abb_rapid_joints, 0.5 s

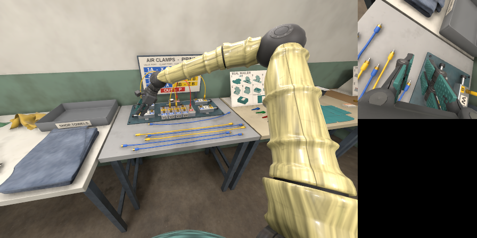R joints 132 29 46 98 -34 -37 123, 804 -1 138, 19 54 -82, 98 -1 22, 27. Torso joints 444. Base. Head -18 34. Camera 135 -29 510, 78 -26 -57, -32 -95 0
MoveAbsJ [131.7,28.5,46.5,98.4,-34.5,-37.3,122.8], vmax, fine, tool0;
g_MoveTo 26.7;
Set_torso [443.7];
Set_base [0.0,0.0,0.0];
Set_head [-18.4,34.4];

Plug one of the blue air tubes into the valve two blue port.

MoveAbsJ [123.7,41.8,50.7,101.5,-28.4,-29.2,120.7], vmax, fine, tool0;
